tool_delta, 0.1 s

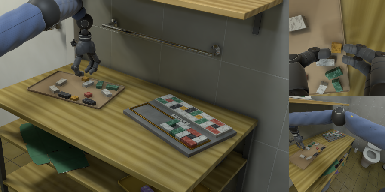R -254 755 1741, -1 100 0, 60 1 80, 26, tips 0 -25 159, 15 23 161, -15 23 160. Base. Camera 793, 2 44 90, 100 -5 0

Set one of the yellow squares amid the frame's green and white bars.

R500500504500500500499t500500500i500500500m500500500 B500500500
